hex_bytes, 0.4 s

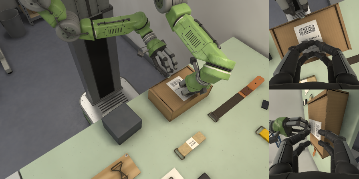R 144 669 582, 51 42 -75, -24 91 35, 22, tips 18 -19 146, 18 19 146, -18 19 147, -18 -19 146. L 212 688 492, -12 93 35, 97 4 25, 0, tips 18 7 145, 18 -6 146, -18 -5 145, -18 7 144. Base. Camera 785, -1 81 58, 100 1 0

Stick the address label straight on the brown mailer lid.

7FF8B277D800800800D398008008008008008008008008008008008008537ED7B580E7CB7EAFFF800800800800800800800800800800800800800800800
